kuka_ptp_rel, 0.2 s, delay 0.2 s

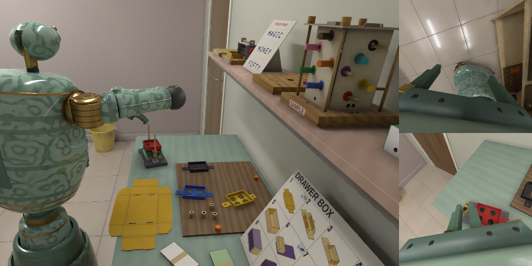R joints 102 41 -101 133 83 -119 -32, 491 -176 996, 68 -18 -71, -26 -96 0, 15. L joints 7 -3 -9 111 51 -141 63, 371 179 725, 0 0 -100, 0 -100 0, 110. Torso joints 298. Base. Camera -586 -897 1482, 85 34 -40, 38 -92 4

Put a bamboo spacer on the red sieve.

R: PTP_REL {A1 -0.67, A2 0.44, A3 0.45, A4 -1.46, A5 -1.45, A6 1.60, A7 -2.40}
R: GRIP(0.2)
